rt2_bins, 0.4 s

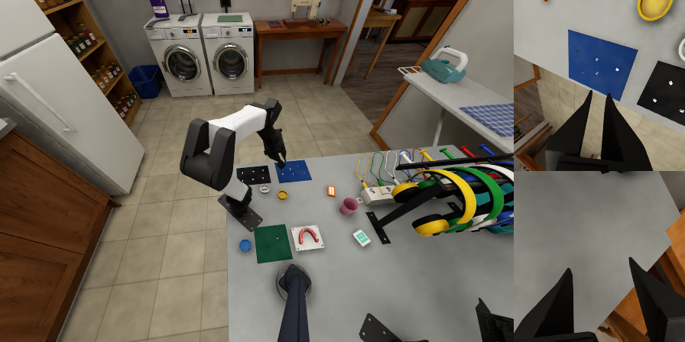R 281 -386 888, 69 -20 -70, 34 -76 55, 75. L 300 285 868, 43 -21 -88, -64 61 -46, 19. Camera -106 51 1397, 44 41 -80, 68 -73 0

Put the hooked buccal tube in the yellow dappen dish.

0 128 128 128 128 128 128 0 136 127 120 149 122 74 190
